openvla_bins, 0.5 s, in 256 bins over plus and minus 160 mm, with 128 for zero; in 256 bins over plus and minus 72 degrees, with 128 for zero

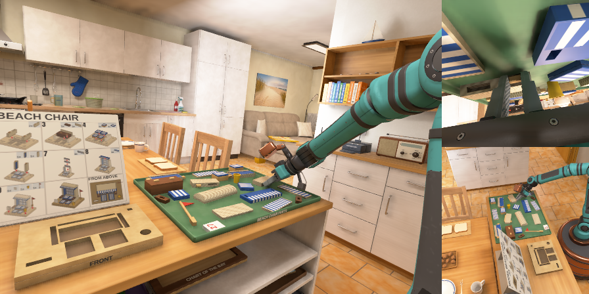R 198 152 994, -59 56 58, -66 8 -74, 17. Base. Camera 1136, 9 -98 -18

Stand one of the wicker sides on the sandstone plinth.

123 106 117 129 128 124 0 128 128 128
